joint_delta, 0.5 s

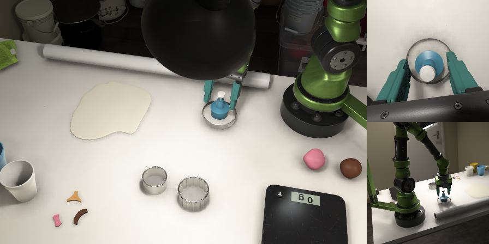R joints 26 2 -18 146 24 39 64, 217 -122 70, 25 17 -95, 55 -83 0, 56. Camera 701 441 799, -37 -56 -74, -83 55 0

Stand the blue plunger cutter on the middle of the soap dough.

R500515503505531482479460
